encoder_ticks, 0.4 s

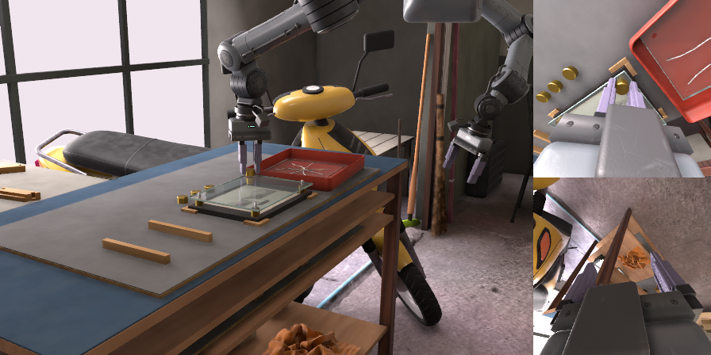R joints -55 26 -61 108 60 -26 142, -67 -121 832, 30 0 -95, -73 65 -23, 94. L joints 41 65 -65 97 -71 -21 58, 390 400 920, 0 0 -100, -84 -55 0, 23. Torso joints 578. Base. Camera -167 1670 1260, 36 -90 -25, -93 -37 0
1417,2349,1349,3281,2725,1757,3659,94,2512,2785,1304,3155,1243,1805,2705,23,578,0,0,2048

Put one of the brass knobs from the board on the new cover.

1417,2350,1349,3282,2726,1757,3659,94,2547,2788,1253,3157,1258,1814,2108,0,578,0,0,2048
